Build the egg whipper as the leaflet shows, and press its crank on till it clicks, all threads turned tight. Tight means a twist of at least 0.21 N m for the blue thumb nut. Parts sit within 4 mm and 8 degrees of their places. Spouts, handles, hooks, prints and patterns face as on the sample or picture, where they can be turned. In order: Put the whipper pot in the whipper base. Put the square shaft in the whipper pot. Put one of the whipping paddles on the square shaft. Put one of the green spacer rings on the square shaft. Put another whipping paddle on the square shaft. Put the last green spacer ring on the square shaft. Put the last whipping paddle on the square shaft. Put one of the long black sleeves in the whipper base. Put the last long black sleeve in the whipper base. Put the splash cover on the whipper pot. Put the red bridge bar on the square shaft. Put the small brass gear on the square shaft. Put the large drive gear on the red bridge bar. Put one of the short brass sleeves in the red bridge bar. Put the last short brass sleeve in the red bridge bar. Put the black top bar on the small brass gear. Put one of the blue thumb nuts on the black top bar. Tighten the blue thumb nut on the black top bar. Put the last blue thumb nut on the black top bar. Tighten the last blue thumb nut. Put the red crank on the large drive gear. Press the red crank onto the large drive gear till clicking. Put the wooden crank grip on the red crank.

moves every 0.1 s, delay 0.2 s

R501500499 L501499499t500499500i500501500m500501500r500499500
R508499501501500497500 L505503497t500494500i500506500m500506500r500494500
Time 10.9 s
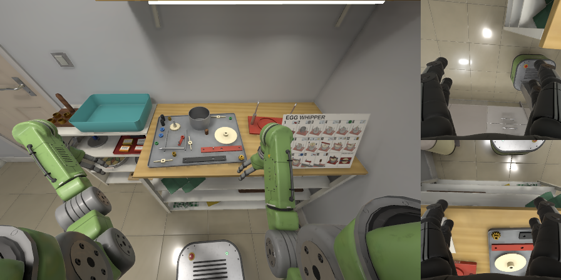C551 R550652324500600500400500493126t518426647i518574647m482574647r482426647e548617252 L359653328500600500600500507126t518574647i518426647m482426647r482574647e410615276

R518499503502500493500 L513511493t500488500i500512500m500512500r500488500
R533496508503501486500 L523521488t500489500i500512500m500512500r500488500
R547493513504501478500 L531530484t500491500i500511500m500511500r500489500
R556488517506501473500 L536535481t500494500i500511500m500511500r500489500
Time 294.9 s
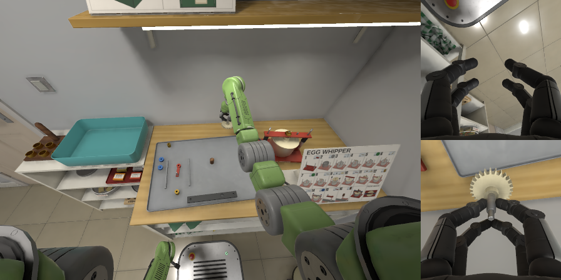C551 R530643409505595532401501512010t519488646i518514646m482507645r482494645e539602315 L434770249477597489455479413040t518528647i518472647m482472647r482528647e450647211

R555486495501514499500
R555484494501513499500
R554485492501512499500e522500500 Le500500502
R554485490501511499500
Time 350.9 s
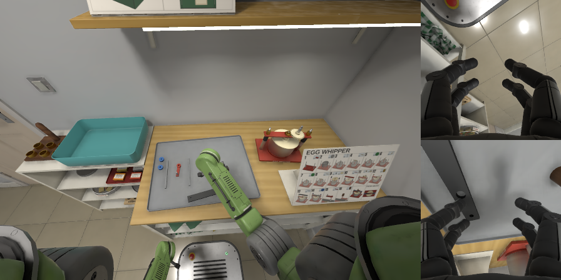C551 R515678332529594518483486598074t519455647i518545647m482545647r482455647e539625257 L434771249477597489455479413040t518528647i518472647m482472647r482528647e450647212

hold
hold
R500492499t500505494i500495494m500495494r500505494
R499486495499500501500t500509489i500489486m500489487r500511486
R495490480497499503500t500512485i500488485m500488485r500512485
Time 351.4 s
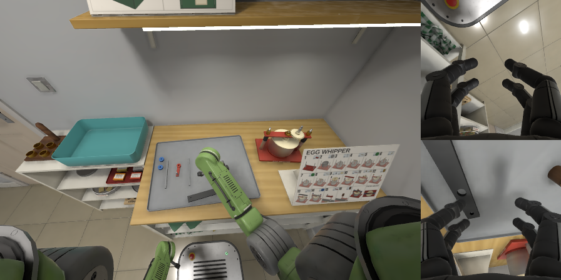C551 R515677332529594518484487598074t519455647i518545647m482545647r482455647e539624257 L434771249477597489455479413040t518528647i518472647m482472647r482528647e450647212

R492500468496497505500t500511489i500489489m500489489r500511489
R496500482493495509500t499508494i500497495m500492494r500503495
R503494504491495512500i500497498m500497498r500503498
R506491517490494513500t500503500i500496500m500497500r500504500
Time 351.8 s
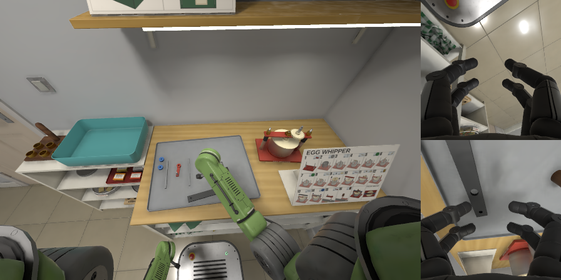C551 R512675323524596515481490598045t519469632i518530631m482530632r482470631e543622252 L434771249477597489455479413040t518528647i518472647m482472647r482528647e450647212

R505494514491494512500t500499503i500495499m500496499r500505499
R500502497494495510500t500502502i500485495m500485494r500515495
R495509480496497507500t500502499i500499500m500499500r500501500
R494511475
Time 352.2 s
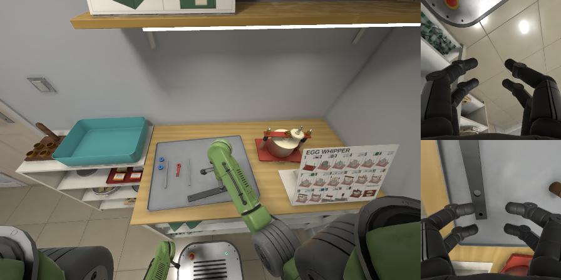C551 R513672328505600503474498597038t518472633i518526630m482526630r482474630e542620255 L434771249477597489455479413040t518528647i518472647m482472647r482528647e450647211

R496507482499499502500m500507503e505505489
R498503491e502504495
Re501502499
R500501500
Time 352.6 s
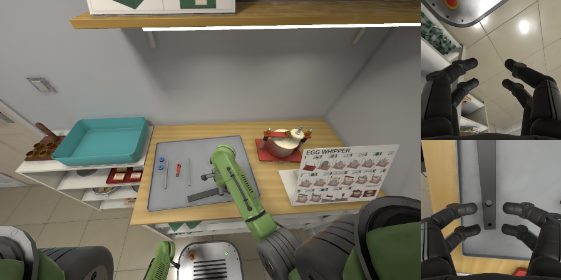C551 R511675320500600501472500596035t518475631i518525630m482525630r482475630e544622251 L434770250477597489455479413040t518528647i518472647m482472647r482528647e450647212

R500501500
hold
hold
R500505499
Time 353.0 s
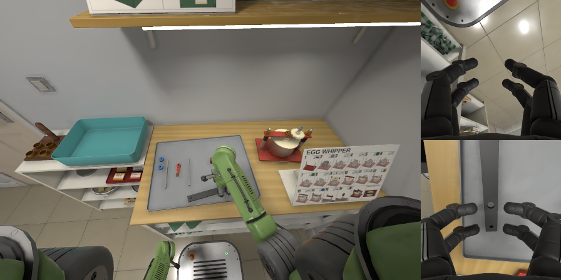C551 R511675319500600500472500596035t518475631i518526630m482526630r482474630e545622250 L434770249477597489455479413040t518528647i518472647m482472647r482528647e450647211

R500511499
R500518500
R500521501
R501525500
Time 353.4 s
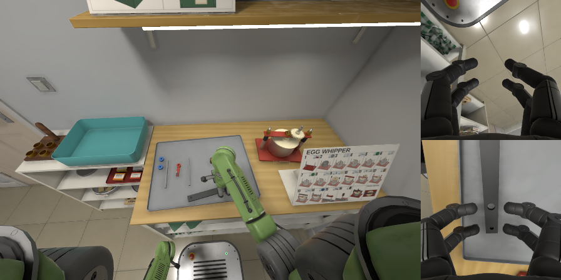C551 R511678319500600500472500596035t518475631i518526630m482526630r482474630e545623251 L434770249477597489455479413040t518528647i518472647m482472647r482528647e450647211

R501527499
R500522499
R500514499
R501506500
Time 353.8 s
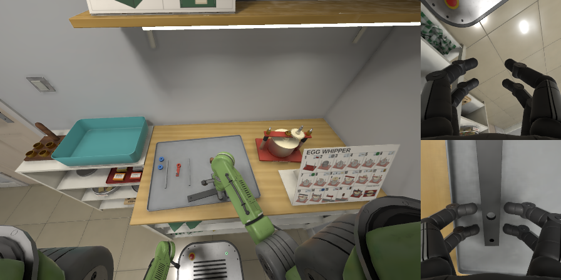C551 R511689319500600500472500596035t518475631i518526630m482526630r482474630e545627250 L434770249477597489455479413040t518528647i518472647m482472647r482528647e450647211

hold
Rt500499500
Rt500504500i500498500m500498500r500502500
Rt500506500i500495500m500495500r500505500
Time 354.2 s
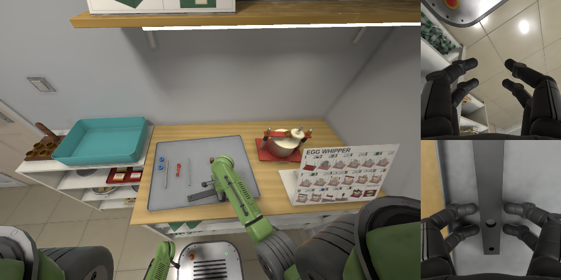C551 R511691320500600500472500596035t518474630i518525630m482525630r482474630e545627251 L434770250477597489455479413040t518528647i518472647m482472647r482528647e450647212

Rt500505500
R500501499i500496500m500495500r500504500
Rt500497500i500501500m500501500r500504500
Rt500499499i500497499m500497499r500503499
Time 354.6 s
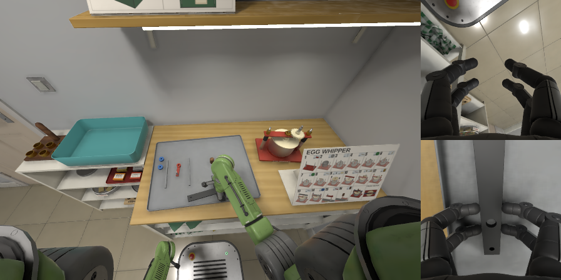C551 R511691320500600500472500596028t518479630i518522630m482522630r482478630e545627250 L434770249477597489455479413040t518528647i518472647m482472647r482528647e450647211

Rt500503498i500492497m500493497r500507497
Rt500507497i500487495m500487495r500511495
Rm500488495r500512495
hold
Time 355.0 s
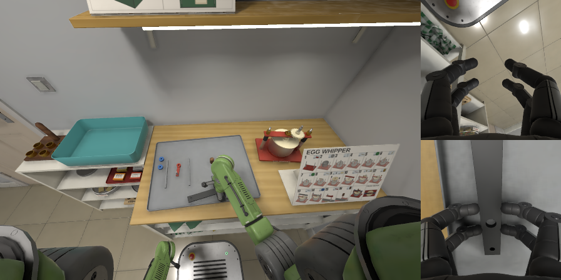C551 R511691320500600500472500596025t518478629i518520629m482520630r482479630e545628250 L434770249477597489455479413040t518528647i518472647m482472647r482528647e450647211

hold
R500497499
R500493500
R500487500
R500483500
R501482499
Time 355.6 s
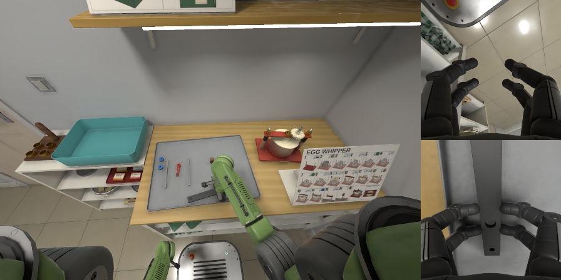C551 R511690319500600500472500596025t518479630i518520630m482520629r482479630e545627250 L434770249477597489455479413040t518528647i518472647m482472647r482528647e450647211

R500486500
R500503500
R500516500
R501503499
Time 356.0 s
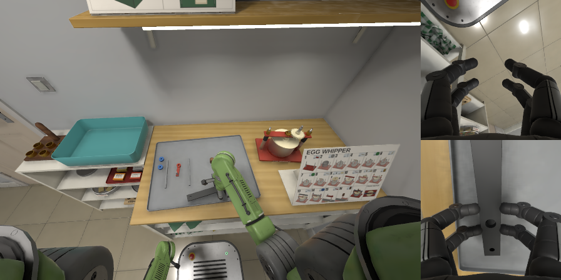C551 R511684320500600501472499596025t518479630i518520630m482520629r482479630e545625250 L434770249477597489455479413040t518528647i518472647m482472647r482528647e450647211

R500480500
R500474500
R500482499
R500492499
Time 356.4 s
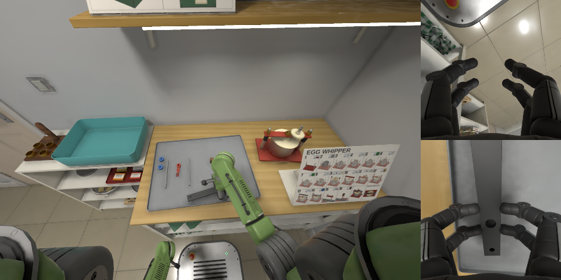C551 R511682319500600500472500596025t518479630i518520630m482520629r482479630e545623250 L434770249477597489455479413040t518528647i518472647m482472647r482528647e450647211

R500497500
hold
hold
R508495504500501500500
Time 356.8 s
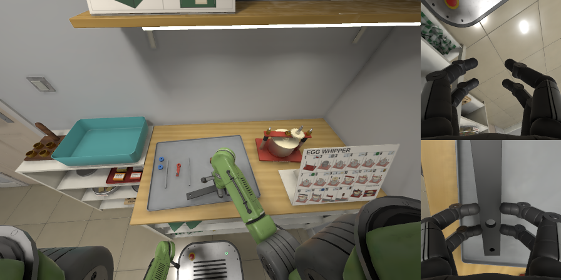C551 R511679319500600500472500596025t518479630i518520630m482520629r482479630e545623250 L434770249477597489455479413040t518528647i518472647m482472647r482528647e450647211

R518491510
R530485517500501500500
R539481522500502500500e501498511 Le500500501
R544478524500503500500
